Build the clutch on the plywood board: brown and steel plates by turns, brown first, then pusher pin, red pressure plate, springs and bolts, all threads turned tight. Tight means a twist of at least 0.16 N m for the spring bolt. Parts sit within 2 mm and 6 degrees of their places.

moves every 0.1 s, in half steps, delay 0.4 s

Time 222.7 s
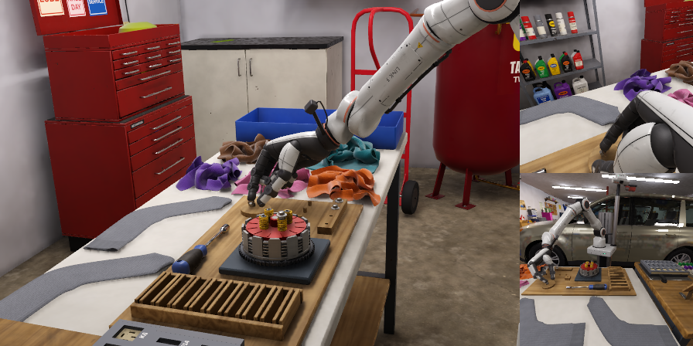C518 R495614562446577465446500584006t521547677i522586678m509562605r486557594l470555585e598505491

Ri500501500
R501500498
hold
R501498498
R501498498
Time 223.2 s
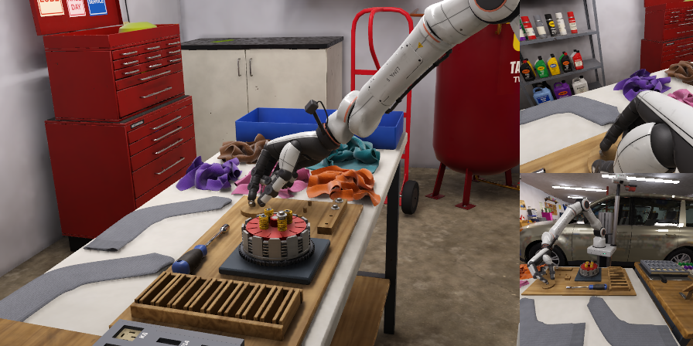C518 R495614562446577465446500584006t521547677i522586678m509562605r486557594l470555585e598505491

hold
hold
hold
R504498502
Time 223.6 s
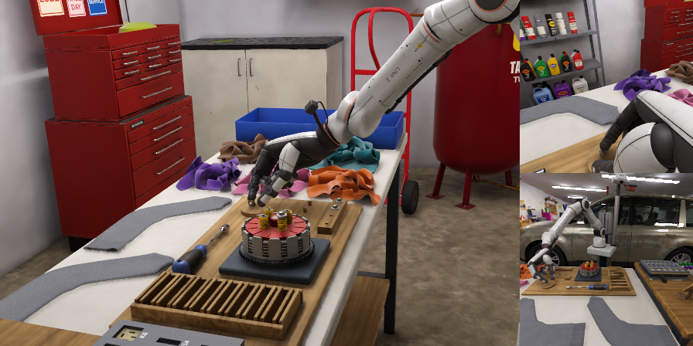C518 R495614562446577465446500584006t521547677i522586678m509562605r486557594l470555585e598505491

R505498503
R506500505
R506500505
R505500504
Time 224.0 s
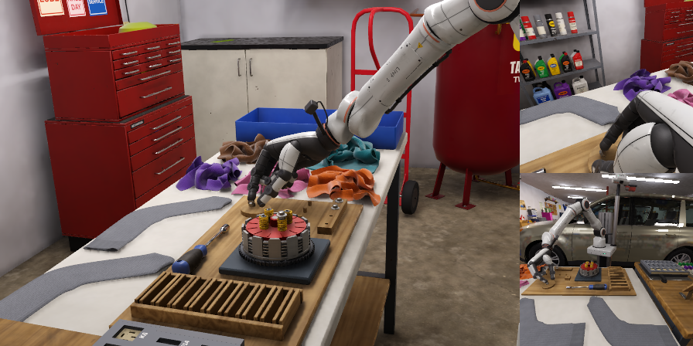C518 R495614562446577465446500584006t521547677i522586678m509562605r486557594l470555585e598505491

R505502504
R505502504
R505502504
R503502504
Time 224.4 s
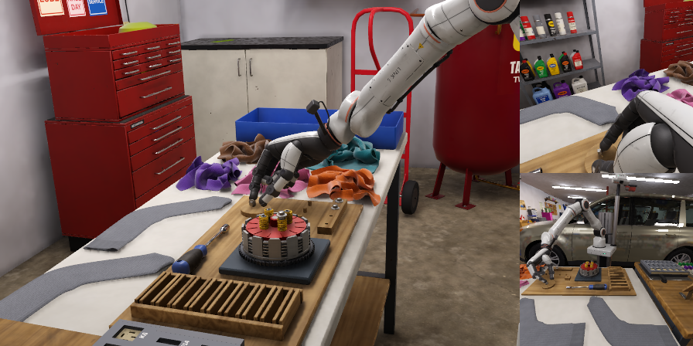C518 R496614563446577465446500584006t521547677i522586678m509562605r486557594l470555585e598506492

R505504504
R505504504
R504500506
R505498507
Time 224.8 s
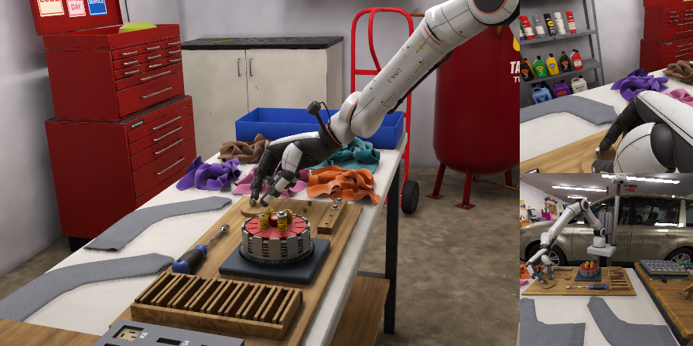C518 R496615565446577465446500584006t521547677i522586678m509562605r486557594l470555585e598507493

R507494508
R507490508
R505488507
R504490506
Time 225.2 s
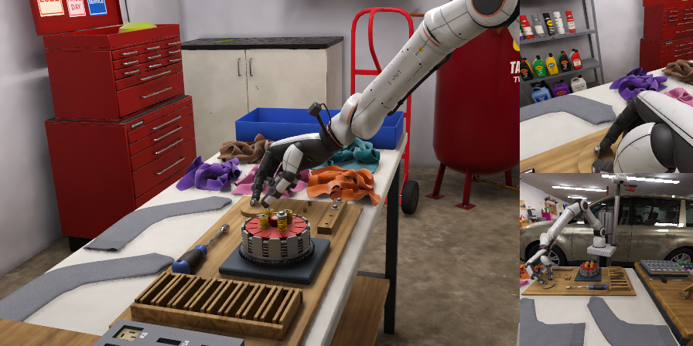C518 R497616566446577465446500584006t521547677i522586678m509562605r486557594l470555585e598507494

hold
R503496499
hold
hold
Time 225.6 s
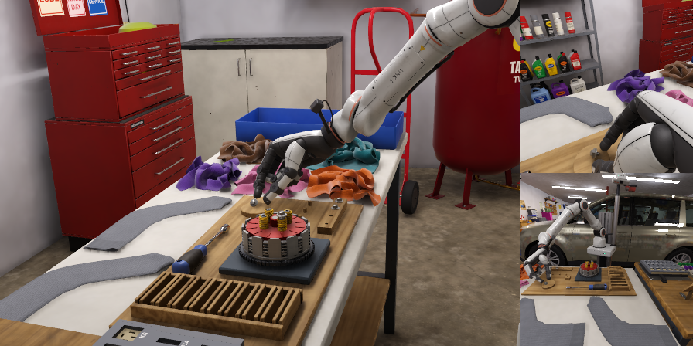C518 R498615568446576465446500584006t521547677i522586678m509562605r486557594l470555585e599507494

R498500499
R496504500
R493506501
R491506500
R491506500
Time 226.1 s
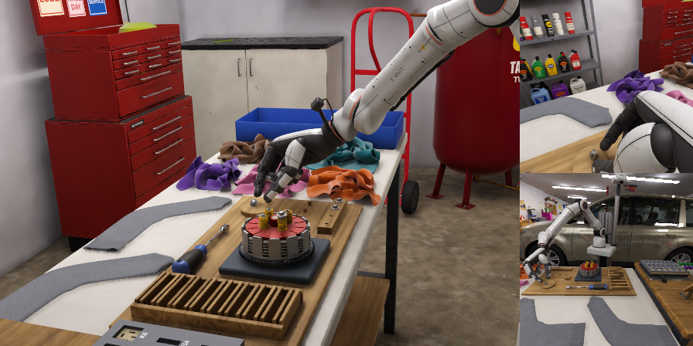C518 R498614568446577465446500584006t521547677i522586678m509562605r486557594l470555585e600507494

R493506501
R495502502
R495498502
R496498503
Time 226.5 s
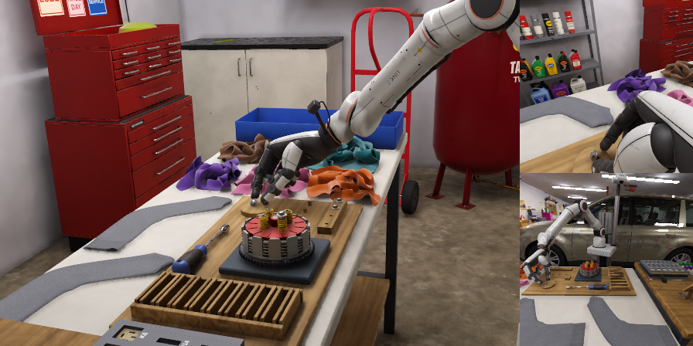C518 R496616568446577465446500584006t521547677i522586678m509562605r486557594l470555585e598509495

R496498503
R497498501
R497498501
R500498500
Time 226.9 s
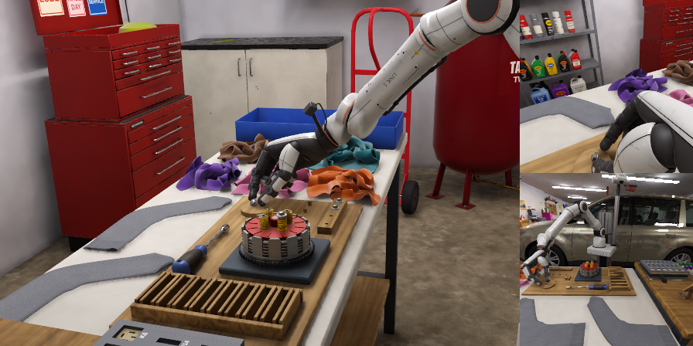C518 R495617569446577465446500584006t521547677i522586678m509562605r486557594l470555585e597510496

R503496499503500499500
R502488496505500494500
R501478494511498487500
R496468494517496479500
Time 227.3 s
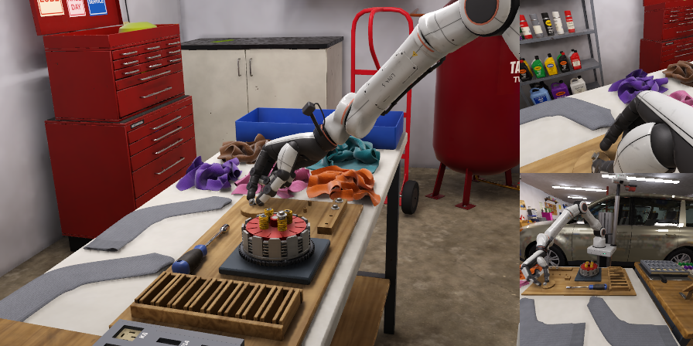C518 R494616570446577465446500584006t521547677i522586678m509562605r486557594l470555585e597510496

R491464496519496474500
R490464497520496472500
R490466497519496474500
R490466497520496477500
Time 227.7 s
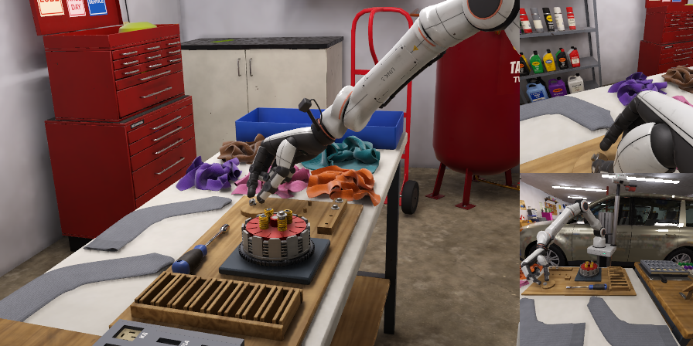C518 R494613569454584470445499583006t521547677i522586678m509562605r486557594l470555585e597507492

R490468497521494475500
R490468497519494474500
R490468497519496474500
R491470496519496474500
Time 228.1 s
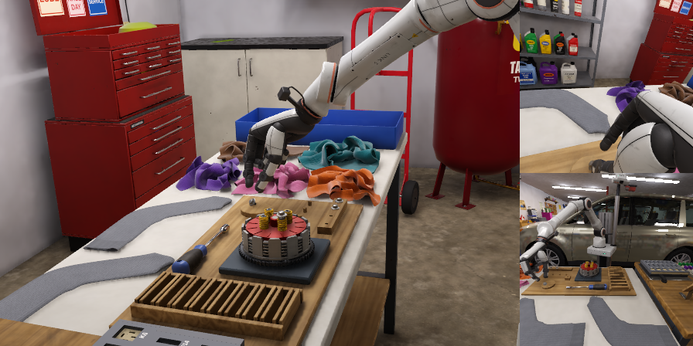C518 R493607570469593480442498582006t521547677i522586678m509562605r486557594l470555585e595504487

R491472496519496476500
R495478497517496479500
R498488499
hold
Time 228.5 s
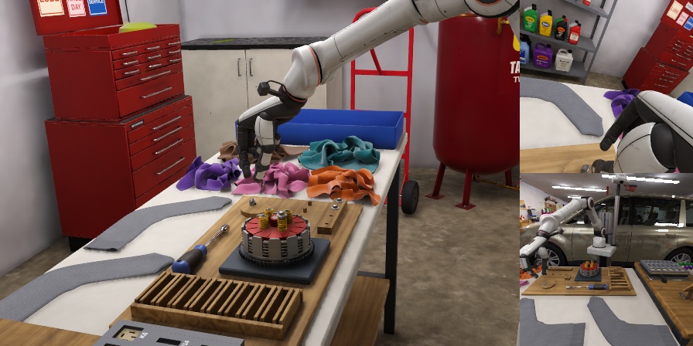C518 R491601570487599493439498579006t521547677i522586678m509562605r486557594l470555585e592502483

R504500500501500498500
R503498499
hold
hold
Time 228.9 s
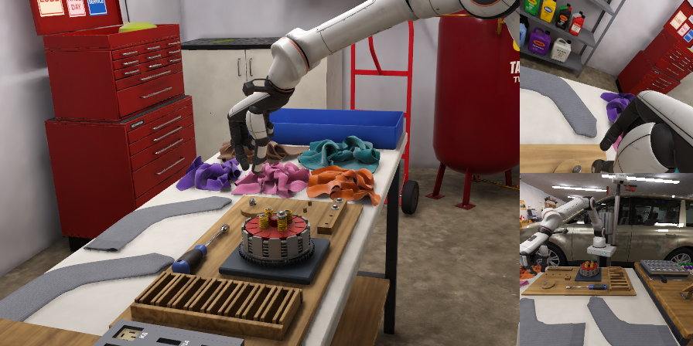C518 R490597570499600502437498578006t521547677i522586678m509562605r486557594l470555585e590503480

Rt500493501i499509502
Rt499475504i498529504
Rt500454502i498544502
Rt501450497i500544497
Rt501463494i501532494
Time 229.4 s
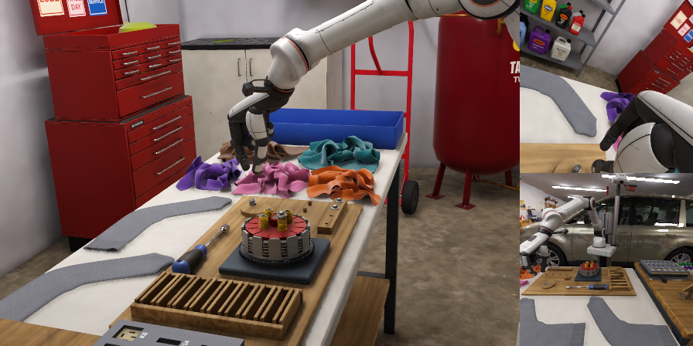C518 R490597570500600502437498578006t521547677i522586678m509562605r486557594l470555585e589503480

hold
hold
hold
hold
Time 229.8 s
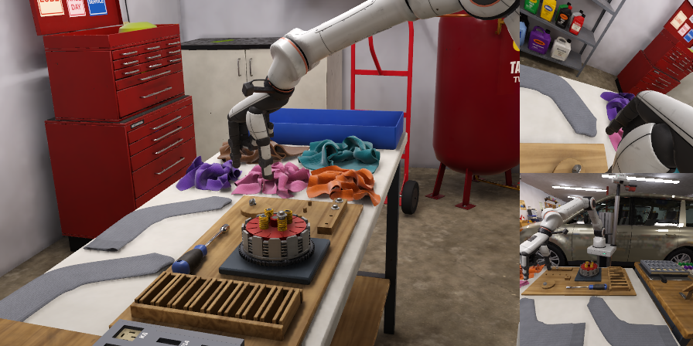C518 R490598570500600502437498578082t522496678i521636680m509562605r486557594l470555585e589503480

hold
R501498498501500498500t500508502i500498501
R501500498504500497500t500513502i500493502
R497502496505502494500t500517501i500489501
R498502495507502490500t500512500i500488501
R495504491510500489500t500510500i500489500
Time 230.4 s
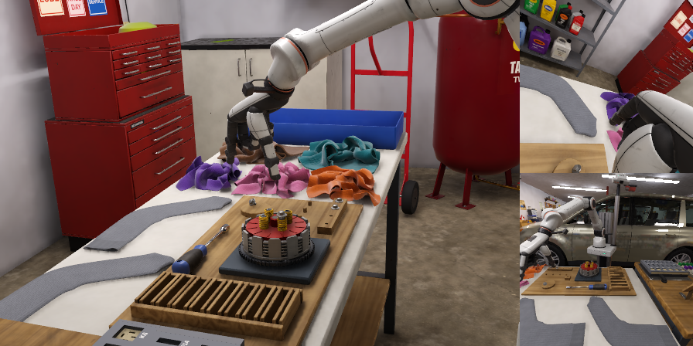C518 R491598570500600502437498578099t521484675i521648676m509562605r486557594l470555585e589503480

R495504493511500487500t500511500i500489500
R495504493511502486500t500513500i500490500
R495504493513502486500t500511500i500490500
R495504491513500486500t500509498i500489500
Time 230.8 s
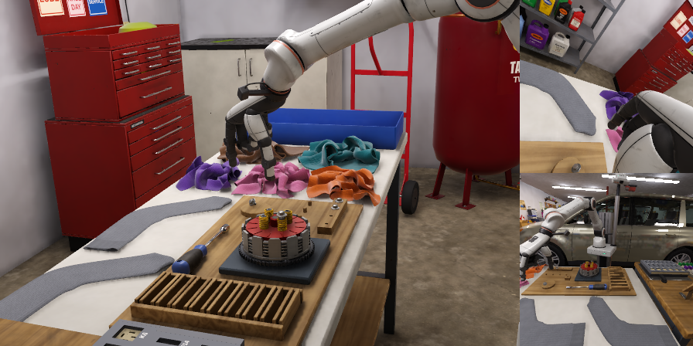C518 R490598569505600506438499578074t522503677i521634678m509562605r486557594l470555585e587504479

R495504491511500486500t500508493i500489496
R496506494511502486500t500509485i500489488
R495508493514502485500t500507486i502488479
R495504493514502485500i502490483
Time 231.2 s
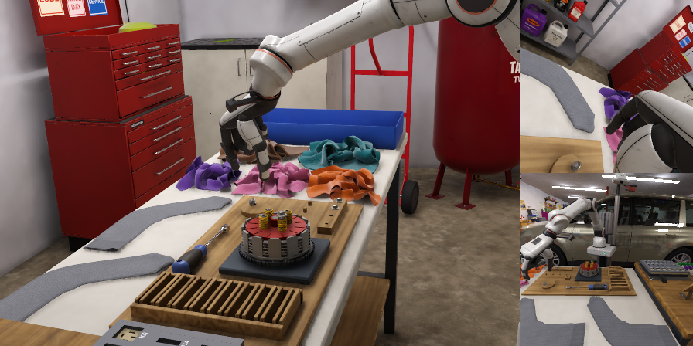C518 R489600569514598513438498579055t522516677i521622678m509562605r486557594l470555585e584505477

R495504491511500486500t502506492i502490492
R497506492511500486500t502511494i501490499
R495506491511502486500t502511496i502488500
R495508491511502486500i501494500
